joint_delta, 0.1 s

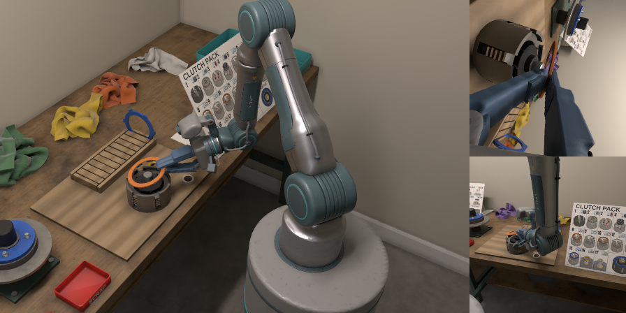R joints 17 41 134 98 72 -85, 492 101 128, 43 85 -29, 14 26 96, 3. Torso joints 167. Base. Camera -407 745 1108, 52 -55 -65, -69 -72 5

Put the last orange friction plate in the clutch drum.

R502511497501502492497
